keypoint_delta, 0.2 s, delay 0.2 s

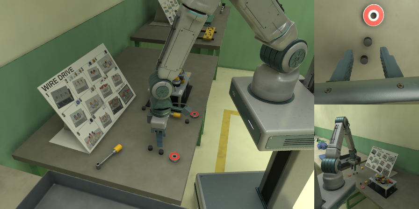R 9 601 628, 1 100 1, -20 1 -98, 43. Base. Camera 677, -1 58 81, 100 1 0

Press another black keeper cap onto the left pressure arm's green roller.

R500509499499501498500500498 B500500500
